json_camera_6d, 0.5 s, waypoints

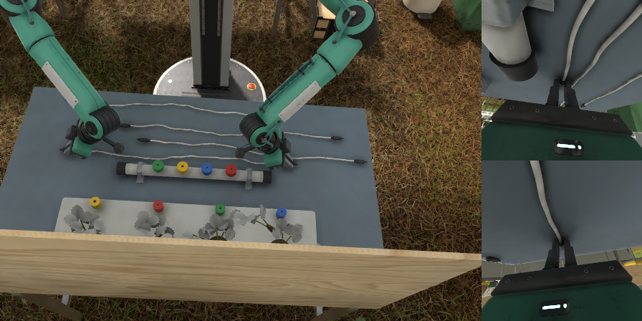R -511 -35 1234, -69 32 65, -4 88 -47, 11. L 147 6 1263, 51 42 75, 4 -88 47, 11. Base. Camera 1122, 7 -47 -88
{"right": {"position": [-0.511, -0.035, 1.234], "rotation": [0.722, 0.348, 0.598, -0.037, 0.882, -0.470], "gripper": 0.011}, "left": {"position": [0.147, 0.006, 1.263], "rotation": [-0.858, 0.211, 0.468, 0.041, -0.881, 0.472], "gripper": 0.011}, "base": [0.000, 0.000, 0.000]}

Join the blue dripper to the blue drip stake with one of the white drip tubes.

{"right": {"position": [-0.488, -0.052, 1.202], "rotation": [0.786, 0.381, 0.487, -0.089, 0.849, -0.521], "gripper": 0.000}, "left": {"position": [0.148, -0.010, 1.221], "rotation": [-0.903, 0.246, 0.353, -0.030, -0.854, 0.520], "gripper": 0.000}, "base": [0.000, 0.000, 0.000]}
